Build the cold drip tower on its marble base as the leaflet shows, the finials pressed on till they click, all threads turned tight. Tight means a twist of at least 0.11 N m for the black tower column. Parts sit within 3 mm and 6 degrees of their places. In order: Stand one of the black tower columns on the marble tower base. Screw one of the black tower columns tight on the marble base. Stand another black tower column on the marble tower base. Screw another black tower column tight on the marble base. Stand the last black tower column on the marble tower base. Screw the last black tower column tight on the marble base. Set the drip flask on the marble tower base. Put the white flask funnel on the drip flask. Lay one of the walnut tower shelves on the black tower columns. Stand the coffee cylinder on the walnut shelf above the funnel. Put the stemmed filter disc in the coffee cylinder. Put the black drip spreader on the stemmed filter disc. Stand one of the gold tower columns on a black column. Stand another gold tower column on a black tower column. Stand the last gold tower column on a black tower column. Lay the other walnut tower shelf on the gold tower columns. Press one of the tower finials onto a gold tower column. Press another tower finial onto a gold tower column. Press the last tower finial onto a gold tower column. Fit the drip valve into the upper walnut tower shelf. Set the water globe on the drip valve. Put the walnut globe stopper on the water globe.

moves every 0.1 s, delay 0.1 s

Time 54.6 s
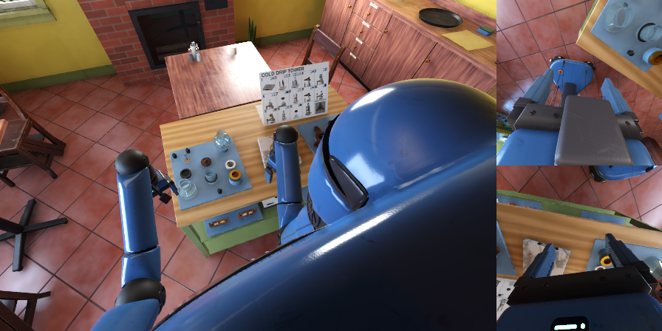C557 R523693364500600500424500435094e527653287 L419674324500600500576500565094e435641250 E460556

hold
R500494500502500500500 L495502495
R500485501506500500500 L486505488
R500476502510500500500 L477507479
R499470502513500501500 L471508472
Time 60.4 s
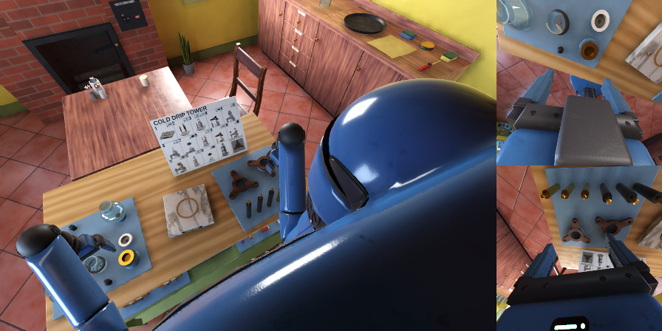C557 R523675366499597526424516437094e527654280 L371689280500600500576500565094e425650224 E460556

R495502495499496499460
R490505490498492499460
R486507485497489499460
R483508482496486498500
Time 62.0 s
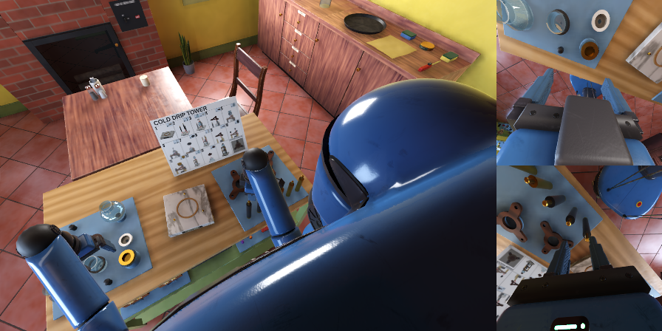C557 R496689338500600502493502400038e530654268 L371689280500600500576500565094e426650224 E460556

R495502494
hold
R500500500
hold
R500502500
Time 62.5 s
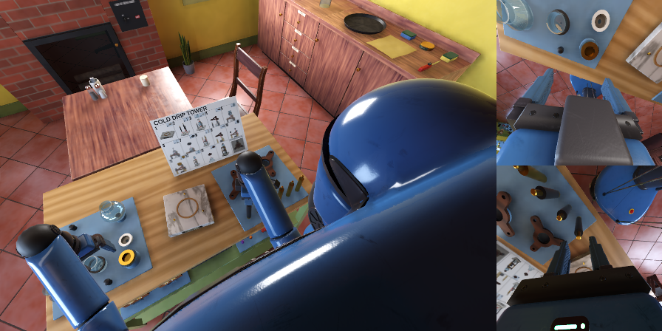C557 R494690335500600500499500400038e531654268 L371689280500600500576500565094e426650224 E460556

R500511500
R500521500
R500531500
R501537500
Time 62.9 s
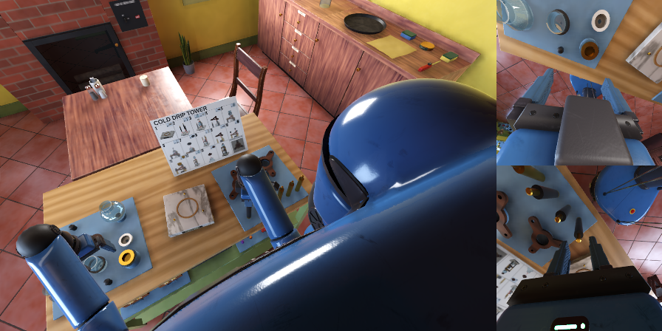C557 R494697335500600500498500400038e531654267 L371689280500600500576500565094e426650224 E460556

R501537500500499501500
R500533501
R500526500
R500518500
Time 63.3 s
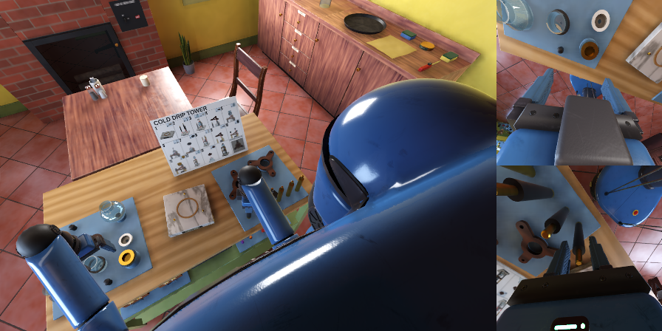C557 R494712336500600499499499400038e532654265 L371689280500600500576500565094e426650224 E460556

R500509500
hold
hold
hold
hold
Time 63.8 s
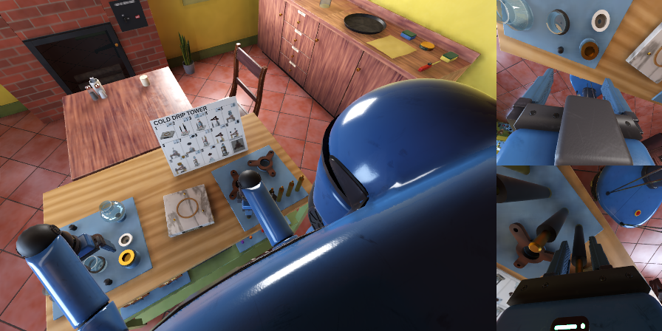C557 R494716336499600500499500400038e532654265 L371689280500600500576500565094e426650224 E460556

R500500500500500500462
hold
hold
hold
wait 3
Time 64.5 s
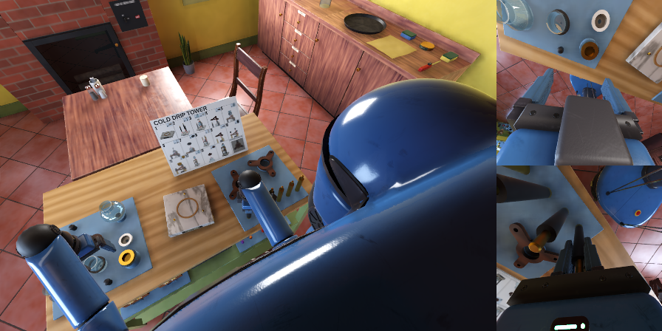C557 R494716336499600500499500400022e532654265 L371689280500600500576500565094e426650224 E460556

hold
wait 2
R499487500
R497476501500499500500
R487477504500496500500
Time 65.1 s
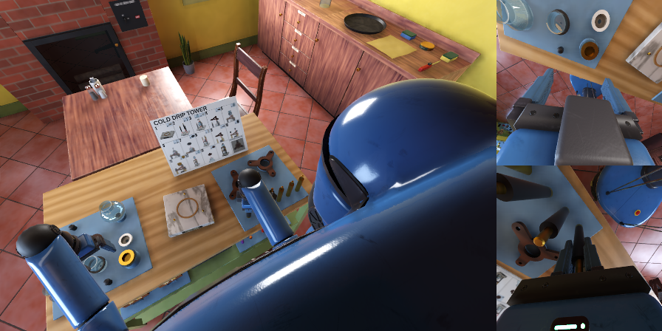C557 R493711336499600500500500400022e532654266 L371689280500600500576500565094e426650224 E460556

R475483508500492500500
R463489513500488500500
R455494516500485500500
R451496517500484500500
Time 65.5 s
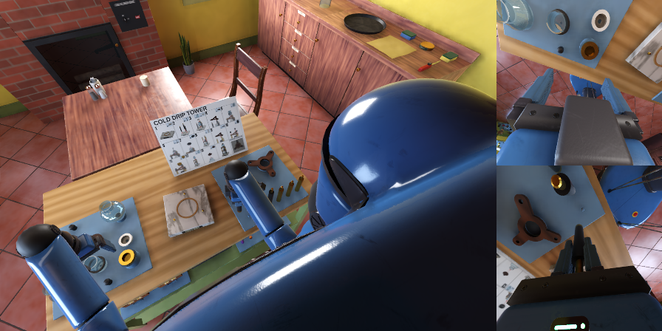C557 R478706341500600500517500402022e525654277 L371689280500600500576500565094e426650224 E460556

R451496517500484501500
R452496516500484501500
R451495516500484500500
R451495516500484500500
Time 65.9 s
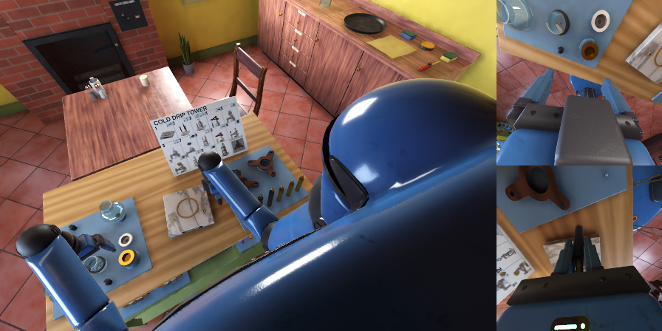C557 R456704348500600500541499409022e511651291 L371689280500600500576500565094e426650224 E460556

R451495516500484501500
R452495517500484501500
R452495517501484501500
R453495516501484501500
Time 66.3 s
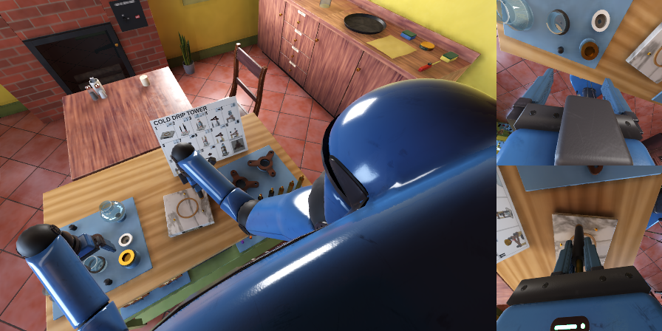C557 R434703355500600500563500422022e494643303 L371689280500600500576500565094e426650224 E460556

R457495515500486500500
R466496511500489500500
R476497508501492501500
R488498504501495501500
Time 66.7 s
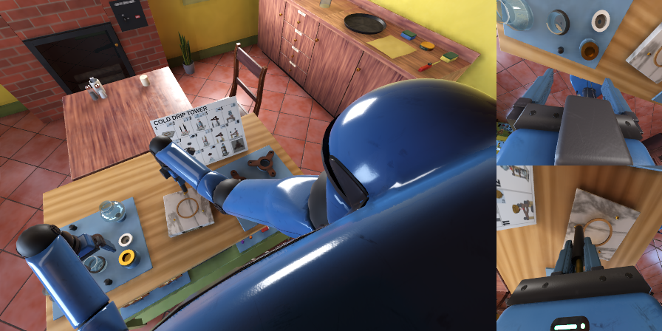C557 R418702360500600500576500435022e481632311 L372689280500600500576500565094e426650224 E460556

hold
R501499500
hold
hold
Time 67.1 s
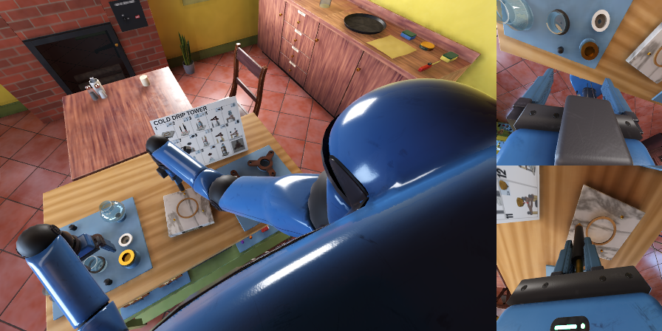C557 R417701361500600500577500436022e479631312 L371689280500600500576500565094e426650224 E460556

R500502500
R500504500499500500500
R501504500
R501504500
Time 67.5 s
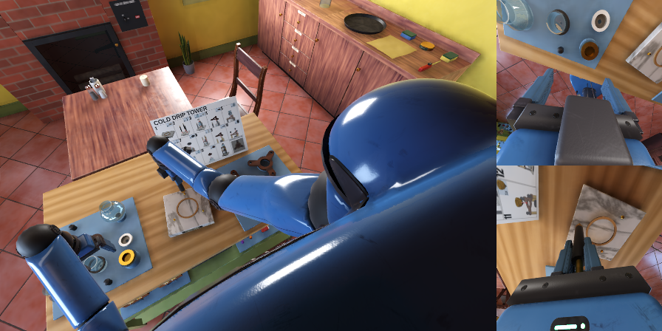C557 R417703361500600499577500436022e479631312 L371689280500600500576500565094e426650224 E460556

R500504500
R500504500
R500504500
R500504500
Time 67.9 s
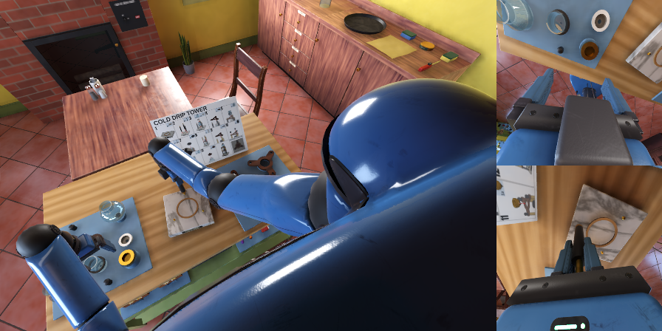C557 R417705361500600499577500436022e479630312 L371689280500600500576500565094e426650224 E460556

R500504500
R501504500
R501504500
R500504499
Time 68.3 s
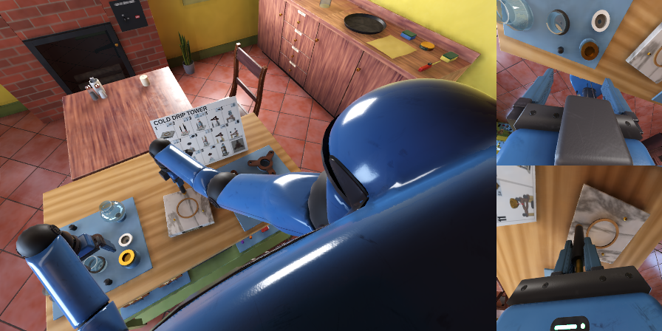C557 R418707361500600499577500436022e479630313 L371689280500600500576500565094e426650224 E460556

R500503499
R500503499499500500500
R501504500
R500503501
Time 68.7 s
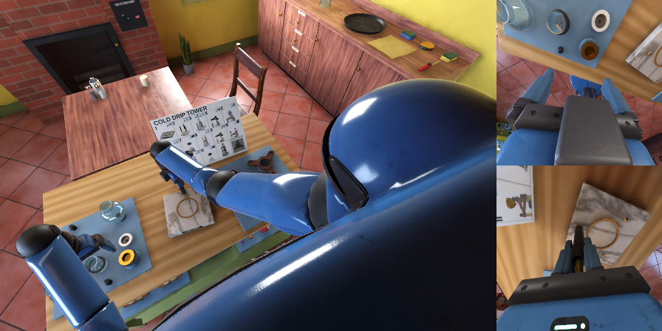C557 R417709361500600498577499436022e478629314 L371689280500600500576500565094e426650224 E460556

R500501500
R501499500
hold
hold
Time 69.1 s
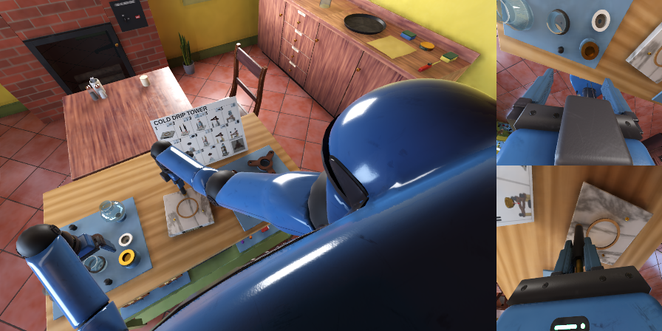C557 R417710361499600498577500436022e478629314 L371689280500600500576500565094e426650224 E460556

hold
hold
hold
R501499501500523500500
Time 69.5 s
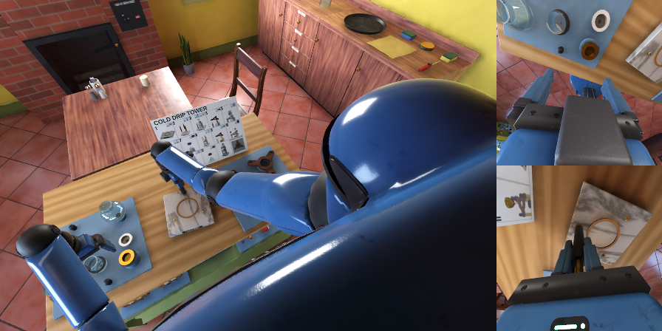C557 R417710361499600498577500436022e478629314 L371689280500600500576500565094e426650224 E460556

R501499501500546499500
R501499501500552499500
R501499501499552499500
R501499501499553498500
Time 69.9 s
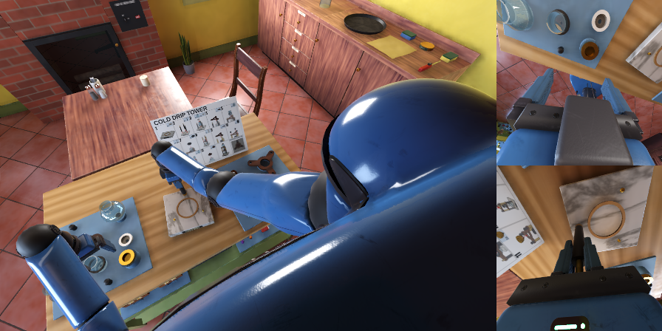C557 R417710361499600499523499403022e478629314 L371689280500600500576500565094e426650224 E460556

R502499501499553498500
R502499501498553499500
R501499501498553499500
R501499500498553499500
